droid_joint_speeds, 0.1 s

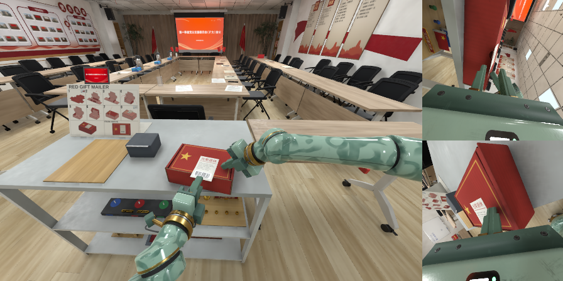R joints 109 42 -101 109 86 -45 -58, 591 -61 92, 40 56 -72, -42 -59 -69, 0. L joints 16 8 -42 133 -13 -64 -43, 510 31 91, 95 -28 -16, 16 -5 99, 28. Torso joints 188. Base. Head -1 35. Camera 224 -2 458, 82 -2 -57, -2 -100 0

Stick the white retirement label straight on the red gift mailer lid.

[0.00, 0.00, 0.00, 0.00, 0.00, 0.00, 0.00, 1.00, 0.00, 0.00, 0.00, 0.00, 0.00, 0.00, 0.00, 0.74, 0.000, 0.000, 0.000, 0.00, 0.00, 0.00]
